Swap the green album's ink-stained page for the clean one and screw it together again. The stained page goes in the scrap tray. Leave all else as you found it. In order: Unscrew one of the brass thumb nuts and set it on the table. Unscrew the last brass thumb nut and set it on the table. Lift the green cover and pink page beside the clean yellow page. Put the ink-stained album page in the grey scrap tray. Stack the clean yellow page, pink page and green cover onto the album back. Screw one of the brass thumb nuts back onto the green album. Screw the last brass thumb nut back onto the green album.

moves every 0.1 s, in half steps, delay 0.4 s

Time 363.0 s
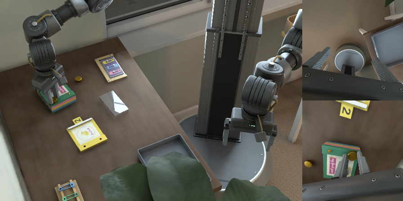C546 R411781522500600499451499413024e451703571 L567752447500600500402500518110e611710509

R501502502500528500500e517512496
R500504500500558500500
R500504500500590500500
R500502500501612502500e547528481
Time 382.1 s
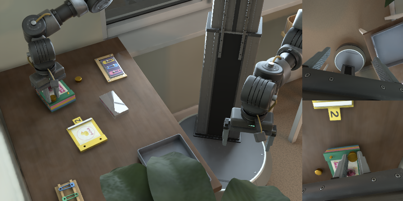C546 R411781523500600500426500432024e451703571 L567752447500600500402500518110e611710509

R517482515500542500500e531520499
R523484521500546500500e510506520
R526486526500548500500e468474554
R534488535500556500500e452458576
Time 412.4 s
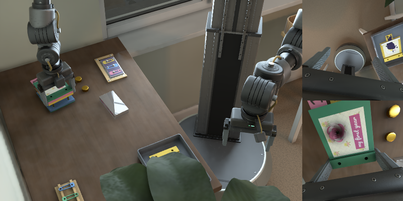C546 R416783527500600500579500561100e419656552 L567752447500600500402500518110e611710509

hold
hold
hold
R499498503
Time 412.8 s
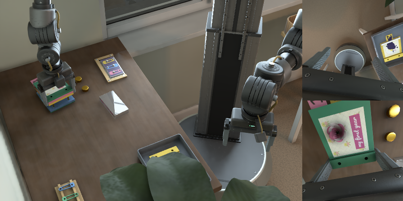C546 R416783527500600500579500561100e419656552 L567752447500600500402500518110e611710510

R498494501
R498494501500502500500
R502496499500504500500
R504500500500504500500
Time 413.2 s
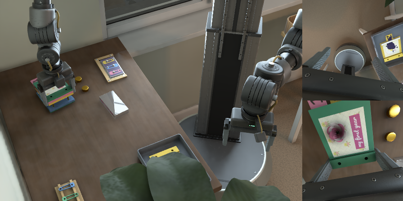C546 R416783527500600500579500561100e419656552 L567752447500600500402500518110e611710509

R503502498
R502506499
R500510500
R499510503
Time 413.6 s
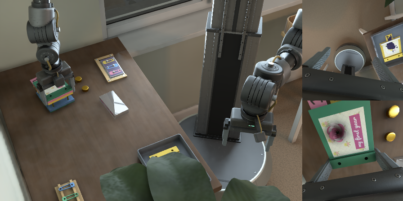C546 R415782527500600500580500560100e418655553 L567752447500600500402500518110e611710509

R500496500
hold
hold
hold
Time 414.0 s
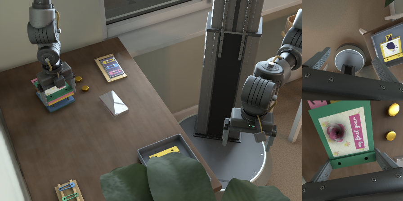C546 R416783527500600500581500559100e419656552 L567752447500600500402500518110e611710509

R501498502
hold
R501498502
R498496501
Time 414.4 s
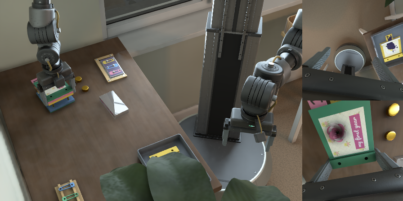C546 R416783526500600500581500559100e419656552 L567752447500600500402500518110e612710509

R500494500
R502494496
hold
R503498498
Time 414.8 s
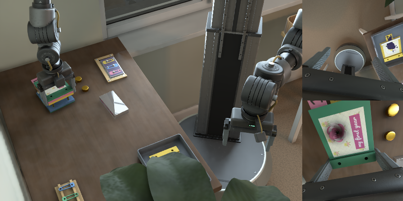C546 R416783527500600500581500559100e419656552 L567752447500600500402500518110e611710509

hold
hold
R500502500
R500504500
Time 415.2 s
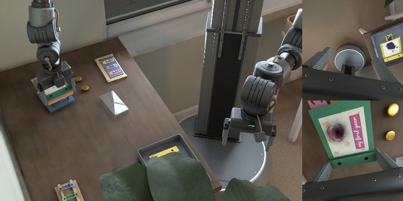C546 R416782526500600500581500559100e418655553 L567752447500600500402500518110e611710509

R501506502
R501508502
R499510503
R498514501
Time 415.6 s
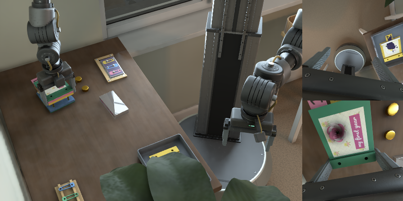C546 R416782526500600500581500559100e418655552 L567752447500600500402500518110e611710509

R500500500
R498498501
hold
hold
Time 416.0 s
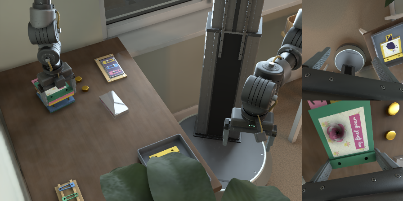C546 R416783526500600500581500559100e419656552 L567752447500600500402500518110e611710509

hold
hold
hold
R500496500
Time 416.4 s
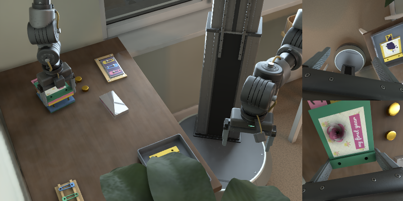C546 R416783526500600500581500559100e419656552 L567752447500600500402500518110e611710510

R500494500
R497494499
R496496500
R496498500500498500500
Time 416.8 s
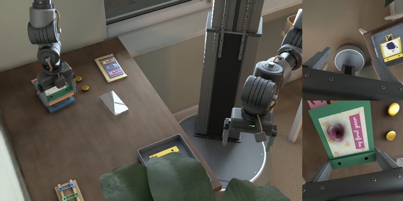C546 R416783526500600500581500559100e419656552 L567752447500600500402500518110e611710509

hold
hold
R502500499
R502504499
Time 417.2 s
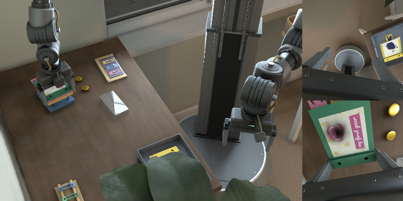C546 R415782526500600500581500559100e418656552 L567752447500600500402500518110e611710509

R503508501
R501510502
R500510500
R500510500
R500510500
